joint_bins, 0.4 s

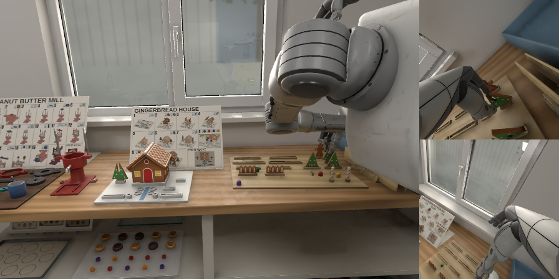R joints 97 57 -41 109 -103 93 -106, 539 -56 1395, 17 28 -94, 98 4 19, 104, tips 9 -10 133, 25 112 135, 7 113 135, -11 113 131. L joints 68 -1 -79 74 24 -85 83, 638 -204 921, 8 13 -99, -99 12 -7, 8, tips 16 -33 134, 17 -67 135, 7 -47 80, -11 -43 71. Torso joints 790. Base. Camera -309 477 1281, 95 -15 -27, -16 -99 -2

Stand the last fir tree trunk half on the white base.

128 128 128 128 128 128 128 255 128 128 128 128 128 128 128 128 128 128 128 128 128 128 128 128 128 128 128 1 129 124 128 129 133 128 128 128 128 128 128 128 128 128 128 128
